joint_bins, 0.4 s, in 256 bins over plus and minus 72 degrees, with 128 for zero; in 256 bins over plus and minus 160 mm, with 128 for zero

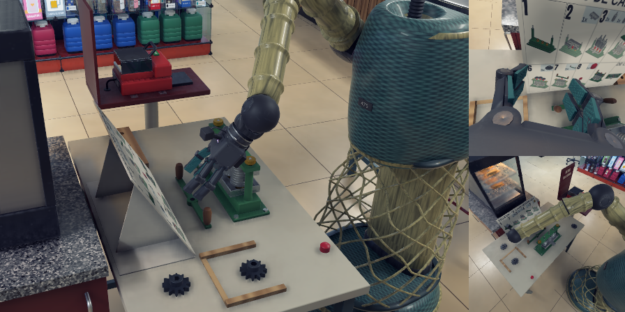R joints 130 -14 37 73 112 59 100, 906 152 203, 54 -32 -78, -50 -86 1, 77. Torso joints 543. Base. Camera 1485 1159 969, -48 -71 -51, -84 54 4

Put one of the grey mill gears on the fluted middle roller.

111 125 139 110 96 133 126 183 128 128 128 128
